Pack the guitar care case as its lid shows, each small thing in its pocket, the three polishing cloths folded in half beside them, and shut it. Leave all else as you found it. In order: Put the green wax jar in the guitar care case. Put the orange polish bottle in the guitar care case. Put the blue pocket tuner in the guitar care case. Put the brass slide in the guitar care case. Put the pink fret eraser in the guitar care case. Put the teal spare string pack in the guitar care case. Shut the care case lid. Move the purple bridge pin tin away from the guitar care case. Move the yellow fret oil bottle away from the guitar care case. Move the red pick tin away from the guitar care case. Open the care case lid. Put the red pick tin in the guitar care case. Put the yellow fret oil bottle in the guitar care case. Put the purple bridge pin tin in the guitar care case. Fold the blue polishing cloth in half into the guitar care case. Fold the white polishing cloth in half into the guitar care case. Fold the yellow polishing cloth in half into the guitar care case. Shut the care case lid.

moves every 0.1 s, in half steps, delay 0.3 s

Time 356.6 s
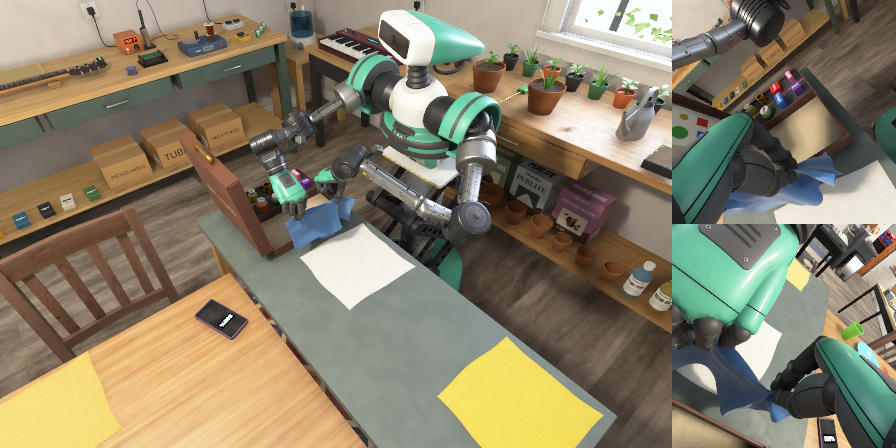C543 R464695465499600500563500422000t514539625i522549625m507549626r490543556l478542551e459677557 L490695484500600500563500422000t513464626i521453625m507451626r490457556l478459551e575681441

hold
hold
R502500501
hold
R500500500501500498500
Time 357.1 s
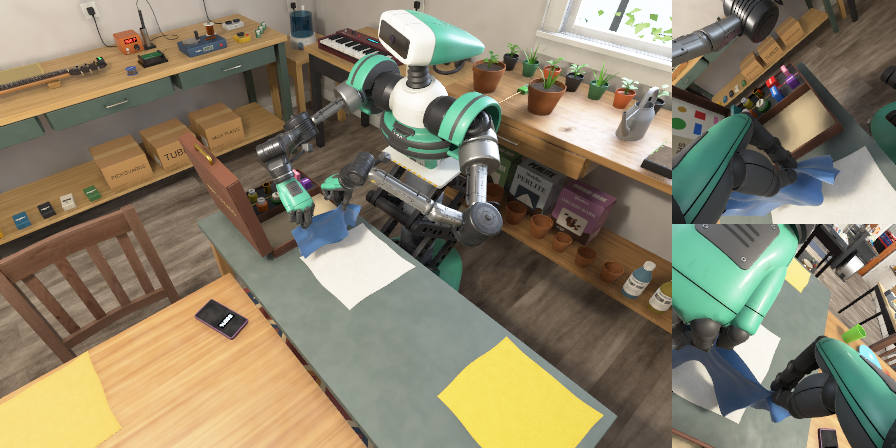C543 R467697461499600500563500422000t514539625i522549625m507549626r490543556l478542551e460676556 L493696480500600500563500422000t513464626i521453625m507451626r490457556l478459551e579682440

hold
hold
R502498501
hold
hold
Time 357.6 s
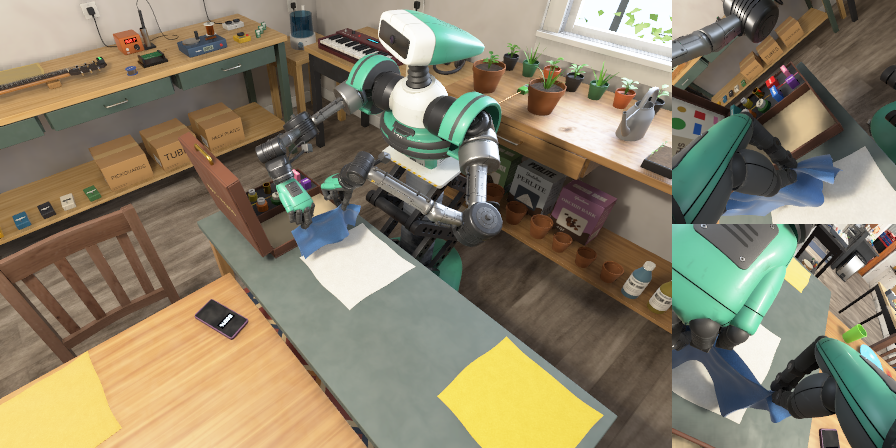C543 R467697461500600500563500422000t514539625i522549625m507549626r490543556l478542551e460676555 L493696480500600500563500422000t513464626i521453625m507451626r490457556l478459551e579682440

hold
R497504503 L499502502
R495508506 L495508506
R491516511 L491516511
R485522516 L487522516
R483526517 L487526520
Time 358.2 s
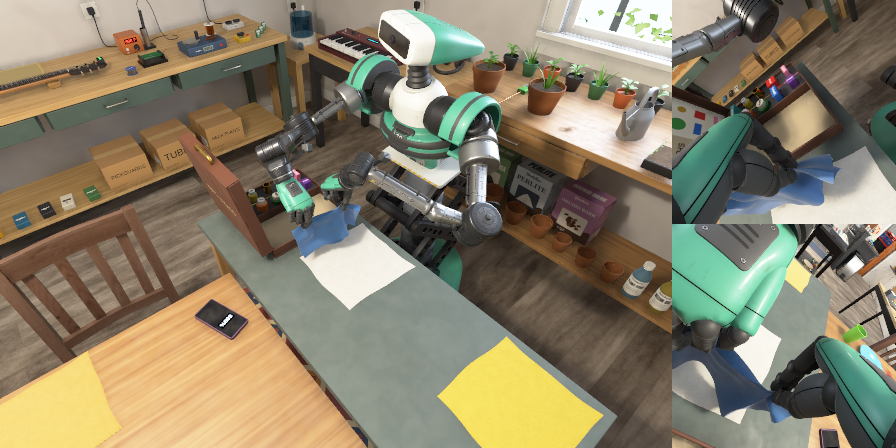C543 R467697461500600500563500422000t514539625i522549625m507549626r490543556l478542551e460676556 L493697481500600500563500422000t513464626i521453625m507451626r490457556l478459551e579682440

R485526519 L487526520500500503500
R485528519 L487526520
R485526519 L487524520
R484524520501500498500 L485524522
R484522520 L484522520
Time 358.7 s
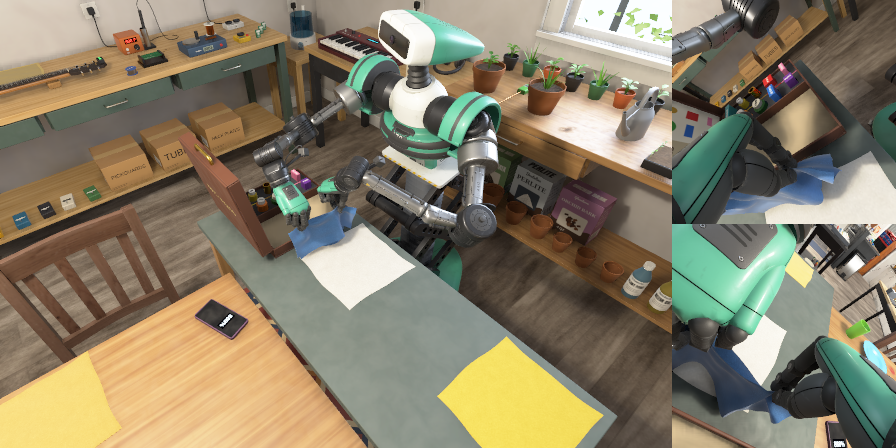C543 R463704466500600500563500422000t514539625i522549625m507549626r490543556l478542551e459681561 L489703485500600500563500422000t513464626i521453625m507451626r490457556l478459551e576685442

R482524522 L484522520
R482524522 L484522520
R482522522 L484522523
R482522522 L484520523e484504507
R482520522 L482520522
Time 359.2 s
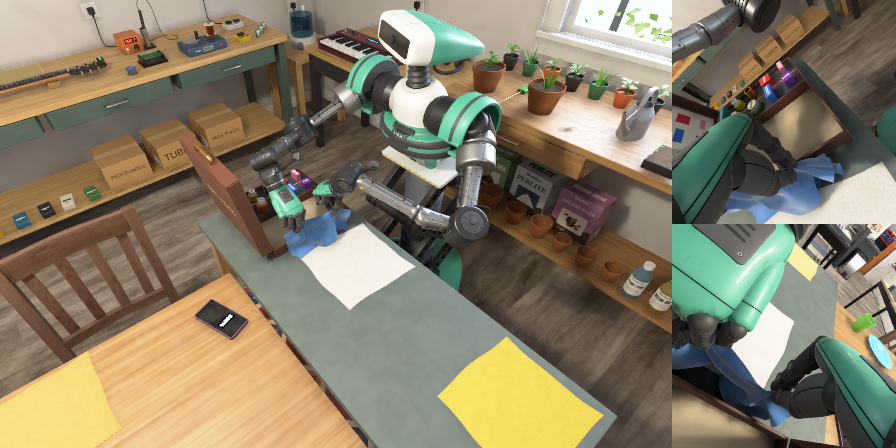C543 R459711471501600500563500422000t514539625i522549625m507549626r490543556l478542551e458684567 L485710490500600500563500422000t513464626i521453625m507451626r490457556l478459551e572688445

R481520523 L481518523
R481518523 L483516525
R480514525 L482514526
R479512527 L480512525
R479512527 L480510525
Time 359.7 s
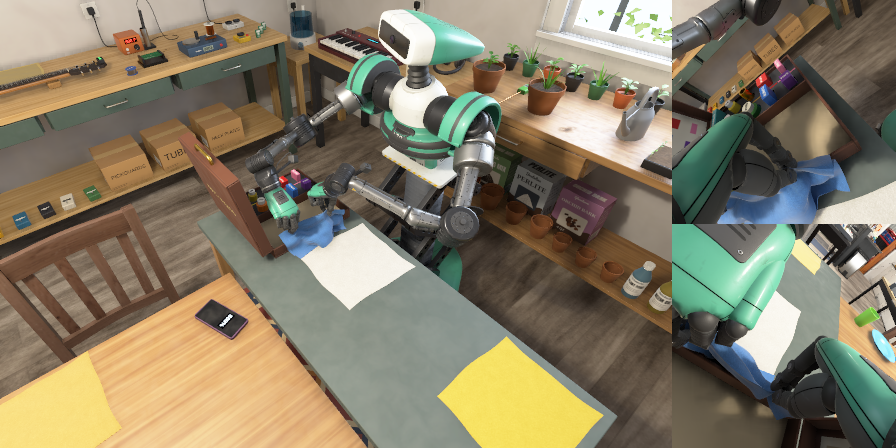C543 R454717477501600500563500422000t514539625i522549625m507549626r490543556l478542551e457687572 L480716497500600500563500422000t513464626i521453625m507451626r490457556l478459551e567690447

R479510527 L480510528
R482510526 L480510528
R481510523 L483508525
R484508520 L485508519
R487506516 L489504514
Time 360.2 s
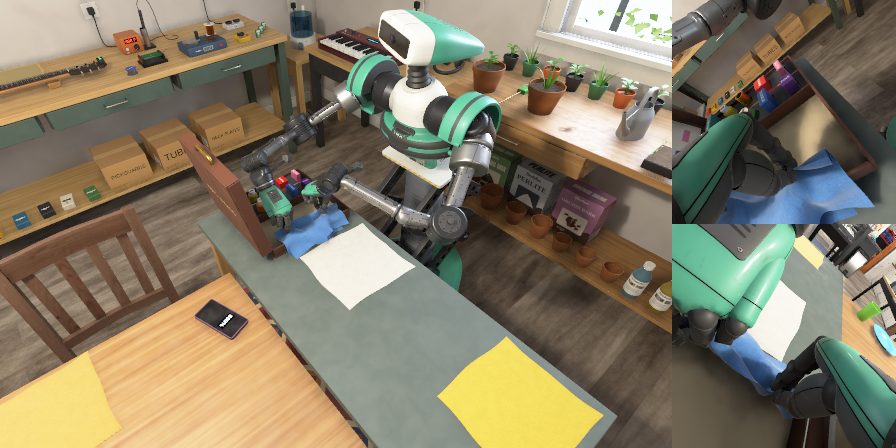C543 R448720484501600500563500422000t514539625i522549625m507549626r490543556l478542551e456688578 L474719504500600500563500422000t513464626i521453625m507451626r490457556l478459551e561692451

R492504509 L492502509
hold
hold
hold
hold
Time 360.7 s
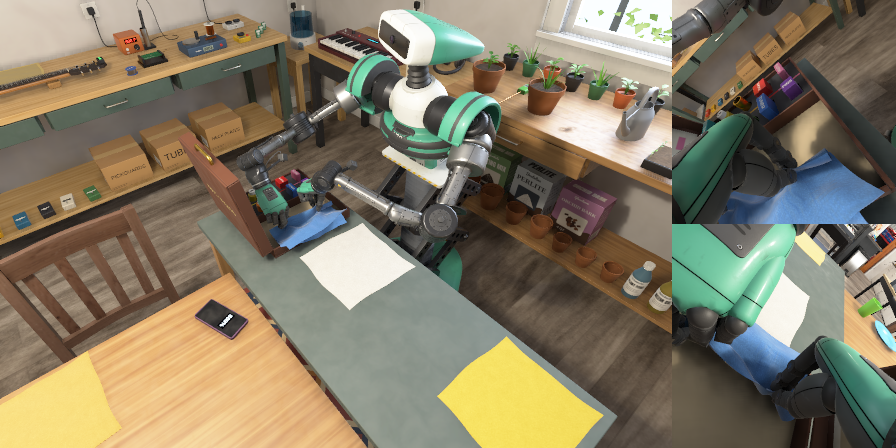C543 R445722488501600500563500422000t514539625i522549625m507549626r490543556l478542551e456689581 L471721507500600500563500422000t513464626i521453625m507451626r490457556l478459551e558693453

hold
hold
hold
hold
R496500505 L498500506
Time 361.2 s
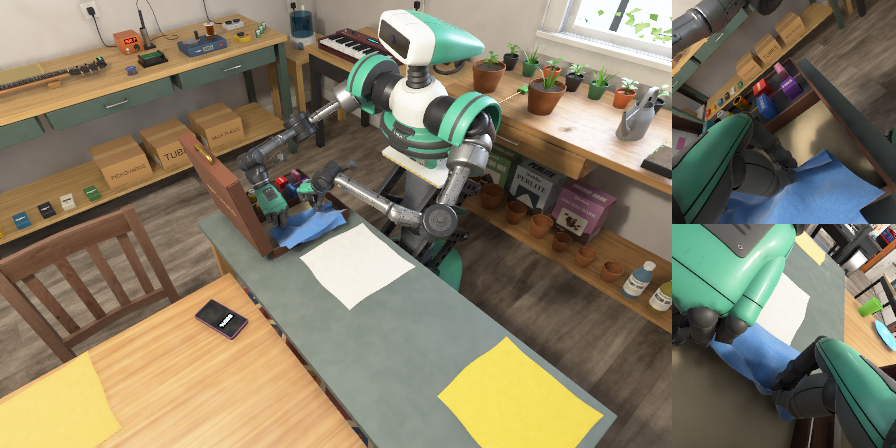C543 R445722488501600500563500422000t514539625i522549625m507549626r490543556l478542551e456689581 L471721507499600500563501422000t513464626i521453625m507451626r490457556l478459551e558693453

R492500509 L494502511
R486502517 L485502519
R480504525 L480504525
R477506528 L477506528
R477506528 L478504531
R480504525499500502500 L480502528
R484504520e495494519 L482504522498500499500
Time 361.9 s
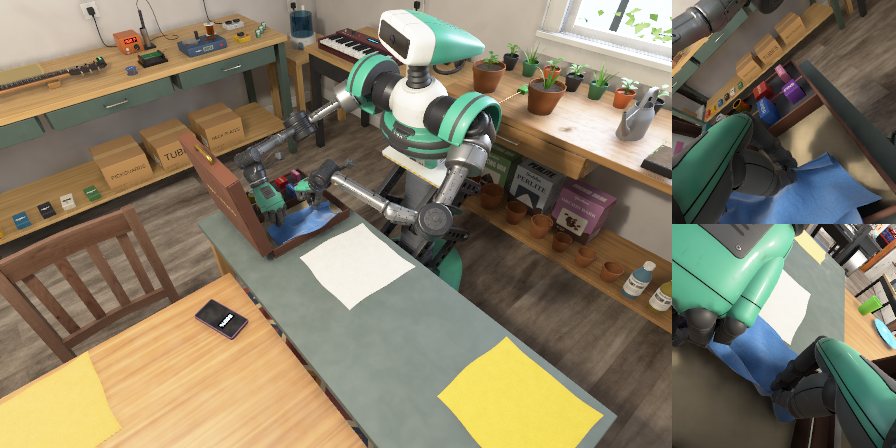C543 R441723493501600500563500422000t514539625i522549625m507549626r490543556l478542551e455689584 L468722512499600500563501422000t513464626i521453625m507451626r490457556l478459551e553693457

R487504516 L487502516
R492502509 L494500511
L499500504
hold
R500498500
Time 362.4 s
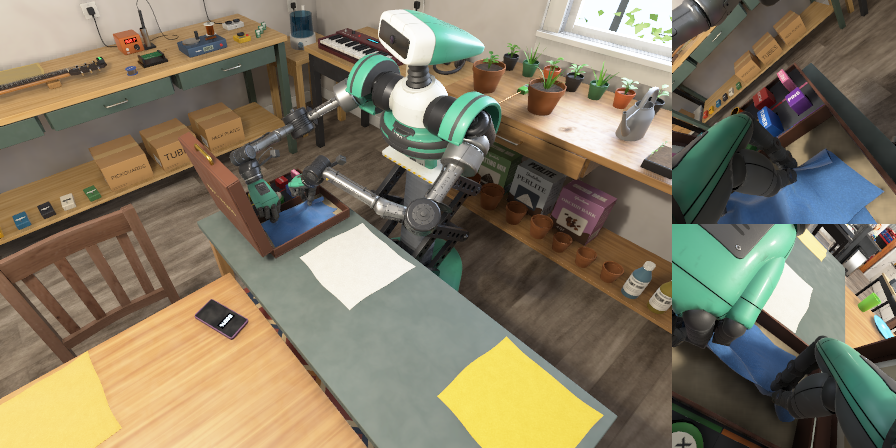C543 R437724498500600500563500422000t514539625i522549625m507549626r490543556l478542551e454688588 L463723518500600500563499422000t513464626i521453625m507451626r490457556l478459551e548693461

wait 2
R500502503 L499500502
R498506506499500502500 L497504500
R492512509496498505500 L496508502
R490516512495498506500 L495512503502500501500
R492516514496500505500 L495512503
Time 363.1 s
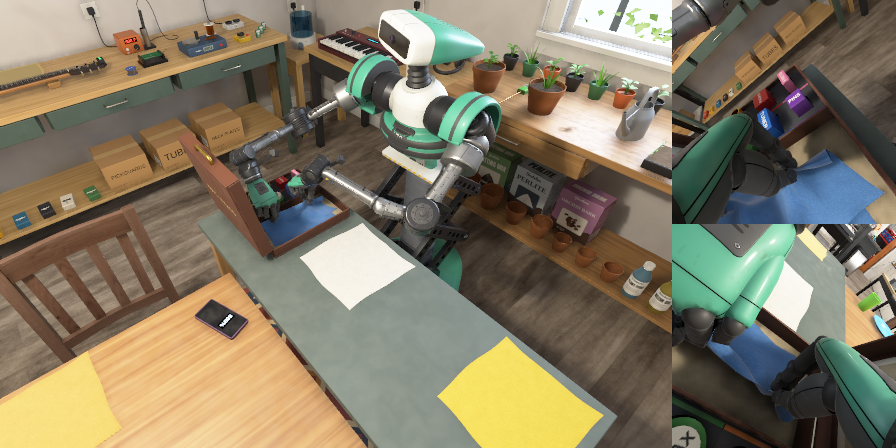C543 R437725499500600500563500422000t514539625i522549625m507549626r490543556l478542551e454688589 L463723518500600500563500422000t513464626i521453625m507451626r490457556l478459551e548693461

R493516512496500505500 L495510503
R494512508 L497508503
R496506505499500502500
L500502500
hold
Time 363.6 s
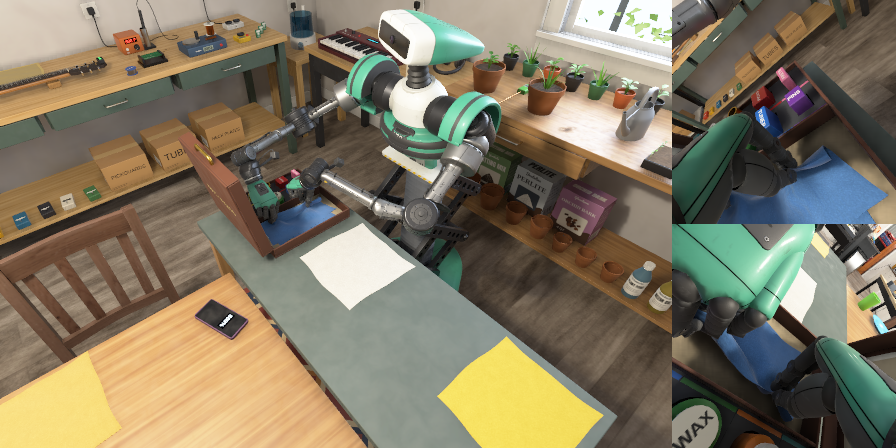C543 R434729501495600496563500423000t514539625i522549625m507549626r490543556l478542551e455690593 L461726519500600500563501422000t513464626i521453625m507451626r490457556l478459551e548694462

hold
hold
R503500497t503525489i498488495m498488493r500500501l500500501 L504500498t504471488i498511495m497512492r500500501l500500501
R504500495t502513494i500497498m499498496r500499502l501498502 L504500495t503484494i501501499m498502496r500500503
Rt501498499i501507500m500509499r500499505l501499504 L503498497t502499498i502489501m499491499r500502508l501502505
Rt500493499i500512500m500512499r500498505l500498504 Lt501505499i501485501m499488499r500502505l501502507
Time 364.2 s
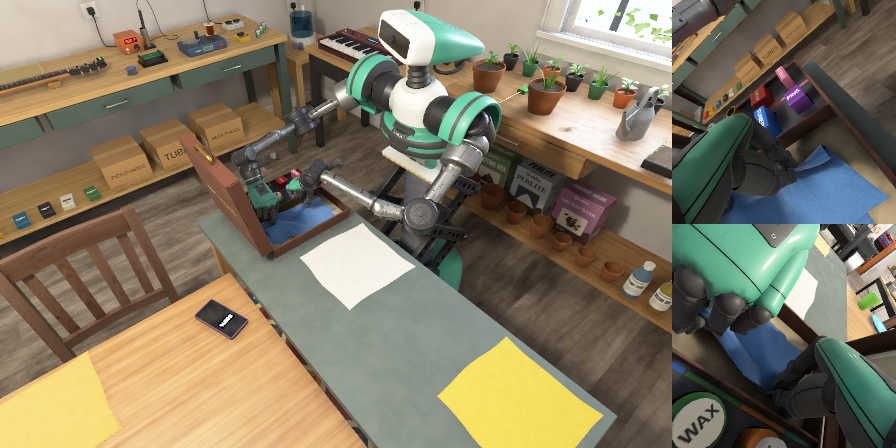C543 R434729502495600496563500422000t514539625i523549625m507549626r490543556l478542551e455690593 L461726519500600500563501422000t514464626i522453625m508451627r490457556l478459551e548694462

Rt500491500i500511499m500512500l500499503 Lt502508500i501485500m499488500r500501503
Ri500507500m500506501r500500502 Li500492500m499493500r500500502l500500504
Rt500498500i500502500m500502500r500500502l500500502 Lt500502500i500498500m500498500
Rm500499500r500500502 Li500501500m500501500r500500502
Rr500500502 Lr500500502
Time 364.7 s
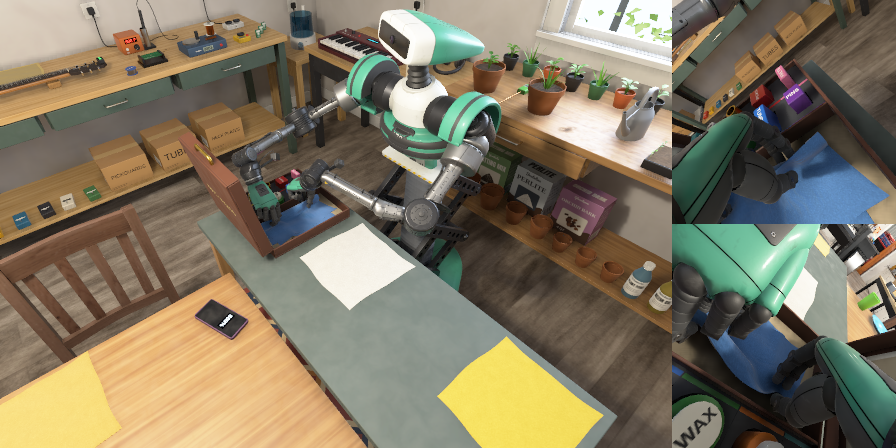C543 R434729501495600496563500422015t515532624i524562625m506562625r490541562l478540556e455690593 L461726518500600500563501422017t515469624i524437625m506437625r490459563l479461558e548694462

Rr500500502l501500502
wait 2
R502498501r500499501l500499501 L500498500
R502486501 L500488500
R500472500 L500476500
R500460500 L502470501
R500456500 L502468501
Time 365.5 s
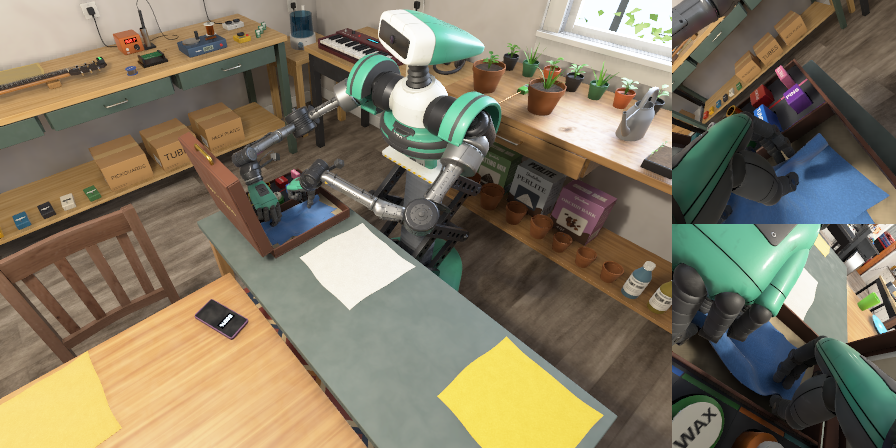C543 R434729501495600496563500423014t515532624i524562625m506561625r490541566l479539559e455690593 L461726518500600500563500422016t515469624i524437625m506438625r490459566l478461559e548694462

R500458500 L500470500
R502466501 L500476500
R500480500 L500486500
hold
hold
